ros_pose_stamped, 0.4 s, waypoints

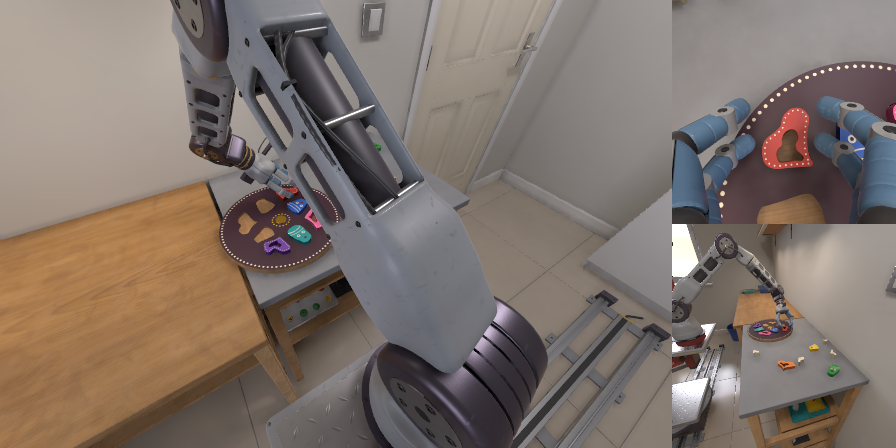R 912 -41 56, 7 -63 -77, -99 -11 -1, 56, tips 18 -36 147, 18 36 146, -18 36 147, -18 -36 147. Camera 303 149 517, 60 -36 -72, -51 -86 0
pose: {position: {x: 0.9120, y: -0.0414, z: 0.0563}, orientation: {x: 0.701, y: -0.628, z: 0.253, w: 0.223}}
gripper: {position: 0.0559}
thumb: {thumb_x: 0.0184, thumb_y: -0.0362, thumb_z: 0.1467}
index: {index_x: 0.0184, index_y: 0.0357, index_z: 0.1464}
middle: {middle_x: -0.0184, middle_y: 0.0359, middle_z: 0.1467}
ring: {ring_x: -0.0184, ring_y: -0.0359, ring_z: 0.1467}

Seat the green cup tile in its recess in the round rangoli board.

pose: {position: {x: 0.9294, y: -0.1056, z: 0.0829}, orientation: {x: 0.706, y: -0.626, z: 0.249, w: 0.219}}
gripper: {position: 0.0787}
thumb: {thumb_x: 0.0184, thumb_y: -0.0474, thumb_z: 0.1468}
index: {index_x: 0.0184, index_y: 0.0467, index_z: 0.1464}
middle: {middle_x: -0.0184, middle_y: 0.0469, middle_z: 0.1467}
ring: {ring_x: -0.0184, ring_y: -0.0469, ring_z: 0.1467}
